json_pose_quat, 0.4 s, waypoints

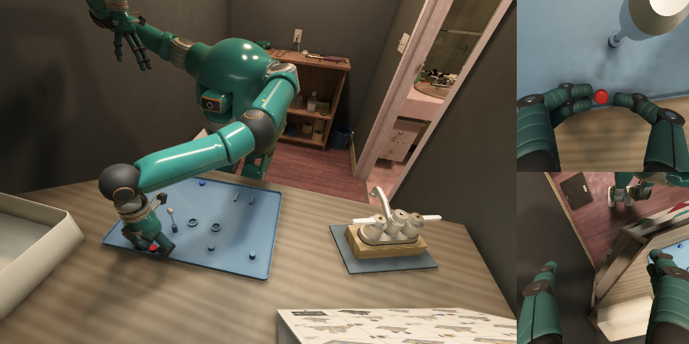R 291 -241 310, 0 1 -100, 0 100 1, 126, tips 0 -75 146, 12 74 147, -12 74 147. L 628 220 9, -7 -1 -100, -17 99 0, 27, tips 0 23 130, 12 -21 130, -12 -21 130. Base. Camera 783 593 545, -67 -39 -63, -55 83 7
{"right": {"position": [0.291, -0.241, 0.310], "rotation": [0.001, -0.001, -1.000, -0.006], "gripper": 0.126, "thumb": [0.000, -0.075, 0.146], "index": [0.012, 0.074, 0.147], "middle": [-0.012, 0.074, 0.147]}, "left": {"position": [0.628, 0.220, 0.009], "rotation": [0.033, 0.084, -0.996, 0.001], "gripper": 0.027, "thumb": [0.000, 0.023, 0.130], "index": [0.012, -0.021, 0.130], "middle": [-0.012, -0.021, 0.130]}, "base": [0.000, 0.000, 0.000]}

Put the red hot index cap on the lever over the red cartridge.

{"right": {"rotation": [0.000, -0.001, -1.000, -0.001]}, "left": {"position": [0.628, 0.219, 0.005], "rotation": [0.032, 0.085, -0.996, 0.001], "gripper": 0.021, "thumb": [0.000, 0.017, 0.130], "index": [0.012, -0.017, 0.130], "middle": [-0.012, -0.017, 0.130]}}
